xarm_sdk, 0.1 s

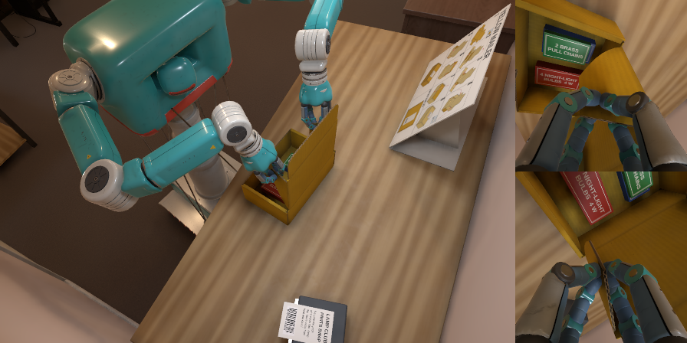R 544 -90 196, 24 23 -94, 88 35 31, 3, tips 0 -8 122, 8 0 123, 0 9 124, -8 0 123. L 537 96 195, 25 -22 -94, 35 93 -12, 1, tips 0 6 121, 9 0 123, 0 -9 123, -9 0 123. Base. Camera 890 -416 939, -43 34 -83, 75 66 -12
right.set_servo_cartesian([543.6, -89.9, 195.8, 161.9, -6.9, 114.1])
right.set_gripper_position(23)
right.move_thumb(0.0, -7.9, 122.1)
right.move_index(7.8, 0.0, 122.9)
right.move_middle(0.0, 8.9, 124.1)
right.move_ring(-7.5, 0.0, 122.6)
left.set_servo_cartesian([537.5, 95.7, 194.9, -172.7, 17.7, 161.7])
left.set_gripper_position(10)
left.move_thumb(0.0, 5.9, 121.4)
left.move_index(8.6, 0.0, 123.1)
left.move_middle(0.0, -9.0, 122.9)
left.move_ring(-8.8, 0.0, 123.4)
base.move(0.0, 0.0, 0.0)

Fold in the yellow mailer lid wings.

right.set_servo_cartesian([551.0, -77.9, 195.4, 159.7, -9.5, 98.4])
right.set_gripper_position(0)
right.move_thumb(0.0, 11.1, 109.1)
right.move_index(-21.2, 1.0, 98.9)
right.move_middle(0.0, -24.1, 97.1)
right.move_ring(21.2, 0.0, 99.7)
left.set_servo_cartesian([544.4, 83.4, 195.5, -169.9, 20.0, 178.6])
left.set_gripper_position(0)
left.move_thumb(0.0, -11.1, 109.4)
left.move_index(-21.5, 0.0, 98.1)
left.move_middle(1.0, 20.0, 99.9)
left.move_ring(21.3, 0.0, 98.7)
